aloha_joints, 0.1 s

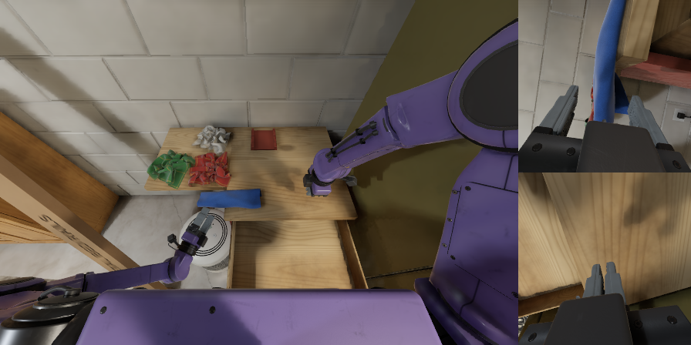R joints 149 -6 8 125 0 -16 -73, 440 -191 971, 17 0 -99, 99 0 17, 8. L joints 13 66 97 111 104 -70 70, 393 207 860, 93 -38 1, 1 0 -100, 72. Torso joints 824. Base. Head 0 54. Camera 123 0 1530, 58 0 -81, 0 -100 0
[0.226, 1.154, 1.687, 1.938, 1.809, -1.227, 1.213, 0.77, 2.598, -0.097, 0.136, 2.175, 0.005, -0.286, -1.272, 0.08, 0.824, 0.000, 0.000, 0.000, -0.001, 0.949]

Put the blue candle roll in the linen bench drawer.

[0.230, 1.144, 1.687, 1.937, 1.814, -1.219, 1.201, 0.77, 2.597, -0.096, 0.135, 2.175, 0.004, -0.286, -1.273, 0.09, 0.824, 0.000, 0.000, 0.000, -0.001, 0.946]
